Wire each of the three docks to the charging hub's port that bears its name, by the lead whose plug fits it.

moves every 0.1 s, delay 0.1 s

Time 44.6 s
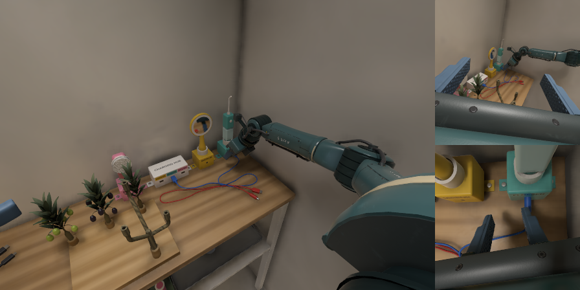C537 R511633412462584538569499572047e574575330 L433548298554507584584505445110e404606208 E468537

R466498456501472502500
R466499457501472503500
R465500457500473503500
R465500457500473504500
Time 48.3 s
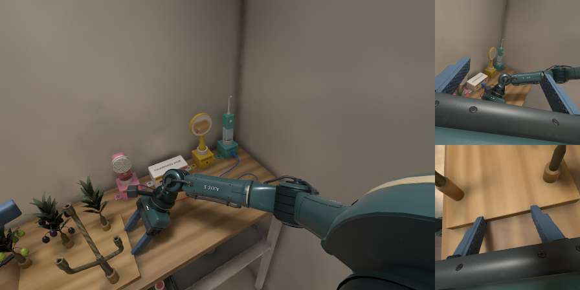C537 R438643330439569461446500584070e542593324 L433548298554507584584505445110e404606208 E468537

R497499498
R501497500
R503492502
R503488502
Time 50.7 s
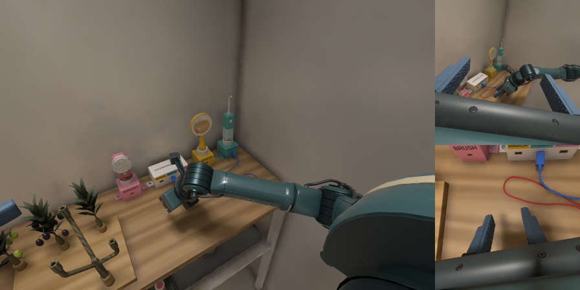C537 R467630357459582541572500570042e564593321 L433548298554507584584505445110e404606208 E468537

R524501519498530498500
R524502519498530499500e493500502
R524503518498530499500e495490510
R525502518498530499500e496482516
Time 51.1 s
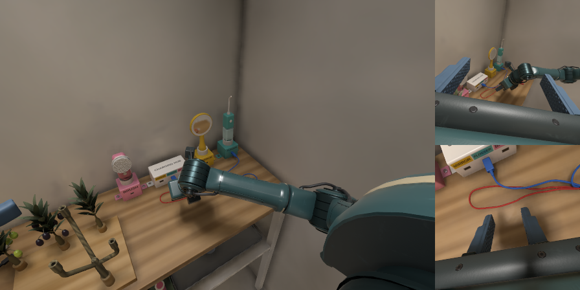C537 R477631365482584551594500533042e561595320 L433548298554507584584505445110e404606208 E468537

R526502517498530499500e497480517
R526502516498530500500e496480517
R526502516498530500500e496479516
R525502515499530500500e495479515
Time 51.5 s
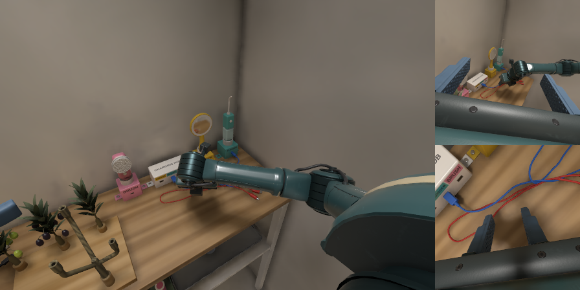C537 R488632372505586551599500490042e560587327 L433548298554507584584505445110e404606208 E468537

R526502514499530500500e495479514
R527502512499530500500e497484510
R527501512500530500500e496486508
R526502510500529500500e495487507
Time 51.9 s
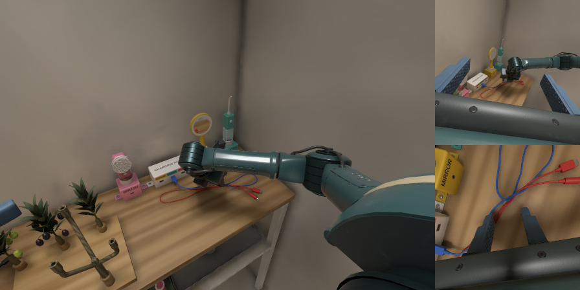C537 R499633378526586543586500449042e558579333 L433548298554507584584505445110e404606208 E468537

R527501509500530500500e496489506
R527502508500530500500e496495503
R528502506500530499500e497495503
R527501505501530499500e498493503
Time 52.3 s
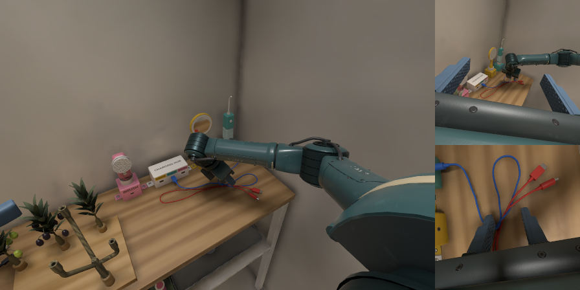C537 R511634382542586528556500417042e556575335 L433548298554507584584505445110e404606208 E468537

R528501503501529499500
R528502502500529499500
R528503499500530499500
R526504497500529499500
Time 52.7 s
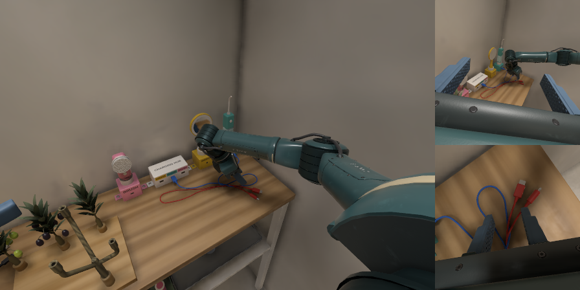C537 R523634383551585508516500401042e556574336 L433548298554507584584505445110e404606208 E468537

R524505496500526500500
R520507496500522500500
R515510496500513499500
R511513497
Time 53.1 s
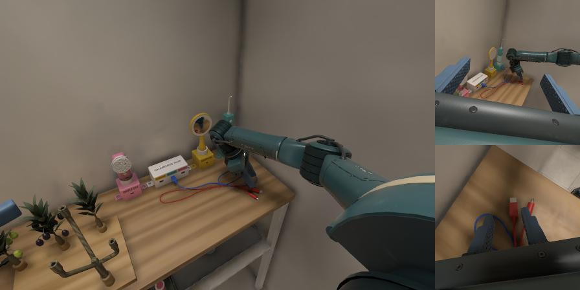C537 R532637381551585489480500402042e557575335 L433548298554507584584505445110e404606208 E468537

R506509499
R502504500
hold
hold
R500500500500501500480
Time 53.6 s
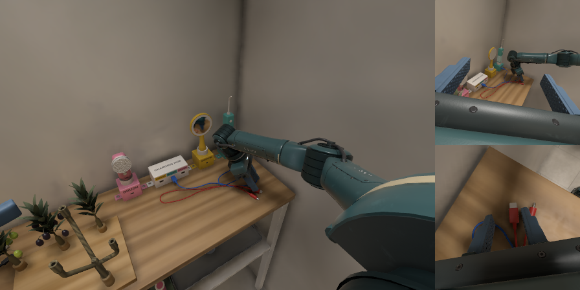C537 R534640381552585488479500402042e557576334 L433548298554507584584505445110e404606208 E468537

R500501498500503500500
R499502495500506499500
R499504494501508499500
R499504495501508500500
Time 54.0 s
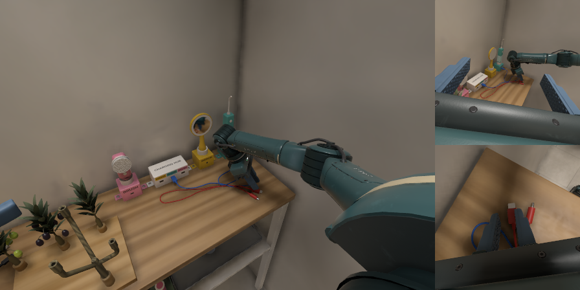C537 R534641380552585486475500403022e557576334 L433548298554507584584505445110e404606208 E468537

R500505497
R500505499
R500506500
R500506500
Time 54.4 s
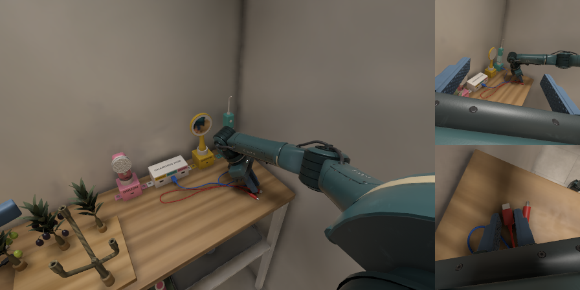C537 R534643379550585483468501405022e556577334 L433548298554507584584505445110e404606208 E468537

R500506500
R500506500
R500506500
R500506500
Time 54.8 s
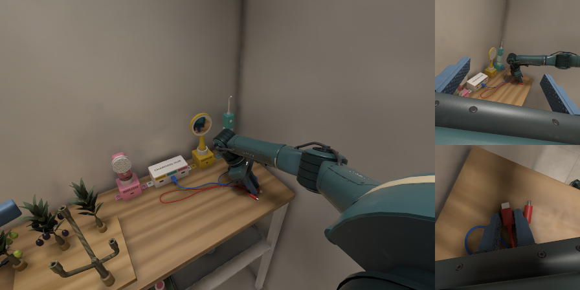C537 R534645379551585483468501405022e555578334 L433548298554507584584505445110e404606208 E468537

R500500500
hold
hold
hold
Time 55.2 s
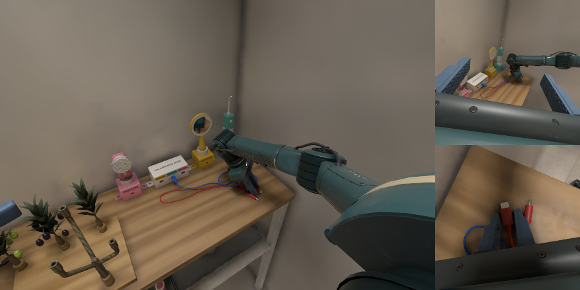C537 R534645379551585483468500405022e555578334 L433548298554507584584505445110e404606208 E468537

hold
hold
R500500500500500500478
hold
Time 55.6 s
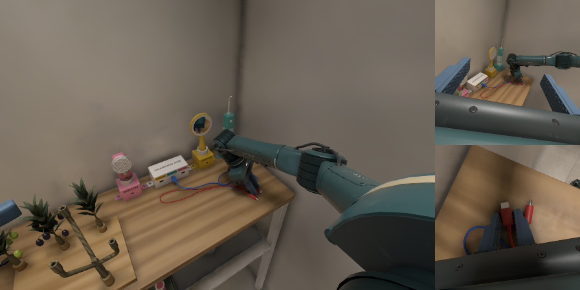C537 R534645379551585483468501405022e555578334 L433548298554507584584505445110e404606208 E468537

hold
hold
hold
hold
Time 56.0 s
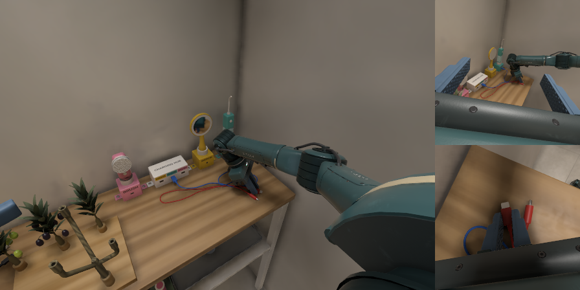C537 R534645379551585483468501405015e555578334 L433548298554507584584505445110e404606208 E468537

R499492501500496500500
R498482501500491500500
R496474502500482501500
R493469503500474501500
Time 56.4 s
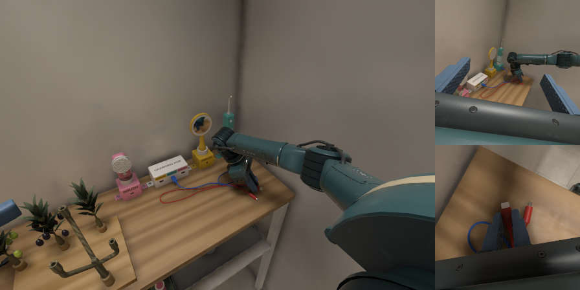C537 R533641379552585488477501403015e557577334 L433548298554507584584505445110e404606208 E468537

R488467504500471501500
R483467503499470500500
R479469501499470500500
R474470500500470501500e504482506
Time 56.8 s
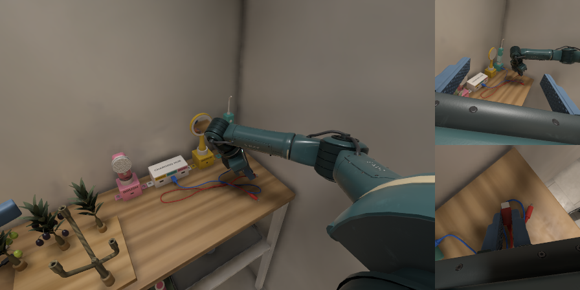C537 R528627380551585510520500402015e564572335 L433548298554507584584505445110e404606208 E468537

R470473499499470501500e502481506
R466477497499470501500e497484506
R462483495499469501500e494492504
R460487494499470501500e490494504
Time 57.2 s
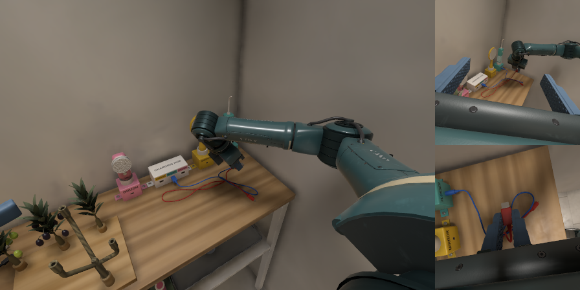C537 R515616379541586531560500420015e564565338 L433548298554507584584505445110e404606208 E468537

R458493493500470501500
R456498492500469501500
R456504491500470500500
R456508490500470500500
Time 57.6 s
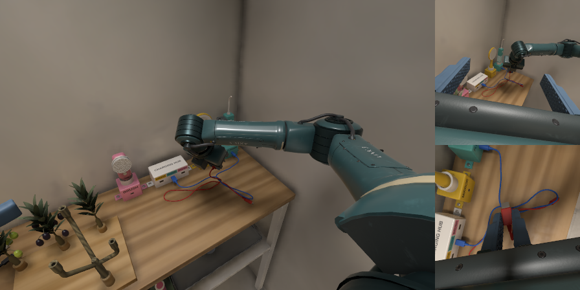C537 R497614376523586545589500454015e560563339 L433548298554507584584505445110e404606208 E468537

R458514490500470501500
R459518490500470501500
R460522491501470501500
R462525493501470500500
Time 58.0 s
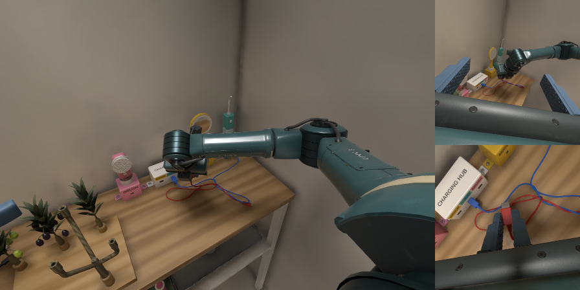C537 R479620372502586551600500496015e554565339 L433548298554507584584505445110e404606208 E468537

R464529495501470500500
R466531498501470501500
R471529502501473501500
R477525506500477501500
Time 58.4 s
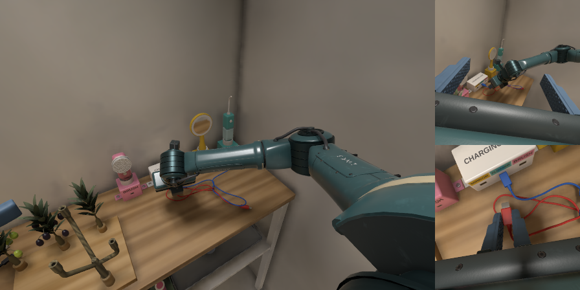C537 R464632371480585548592500539015e549570338 L433548298554507584584505445110e404606208 E468537

R484519509500485501500
R489513510500493501500
R494506507
R498502502
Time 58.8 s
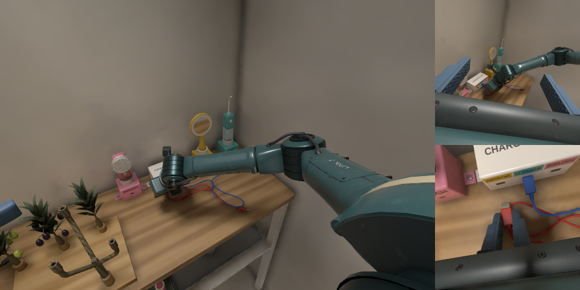C537 R457639374471585544583500556015e546572337 L433548298554507584584505445110e404606208 E468537

Re499497501
R500500500
hold
hold
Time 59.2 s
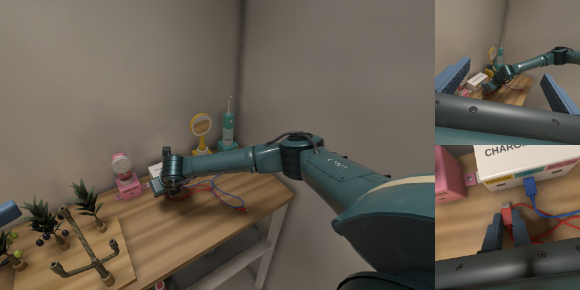C537 R457640374471585544583500555015e545572337 L433548298554507584584505445110e404606208 E468537

R499500501
R498500502
R497499504
R497499505
R496500505
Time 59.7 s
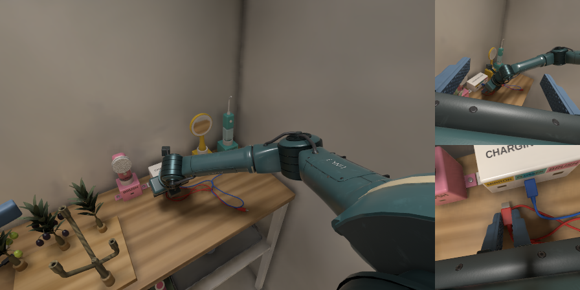C537 R456640375471585544583500555015e544572337 L433548298554507584584505445110e404606208 E468537

R496500505500501500500
R496500505
R497500504
R497500505
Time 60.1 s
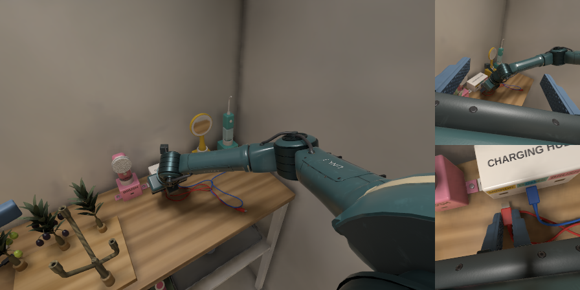C537 R455639377471585544584500555015e542572337 L433548298554507584584505445110e404606208 E468537

R497500505
R497500505
R497500503
R498500503
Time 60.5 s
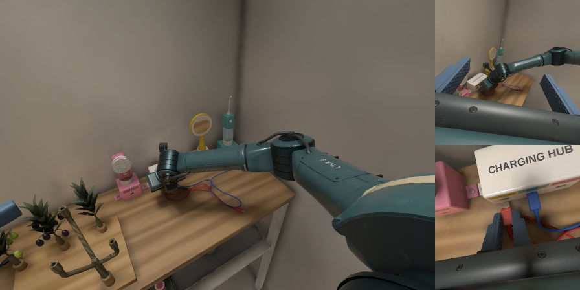C537 R454640379471585544584500554015e540572337 L433548298554507584584505445110e404606208 E468537

R499500503
R498500502
R498500502
R498500503
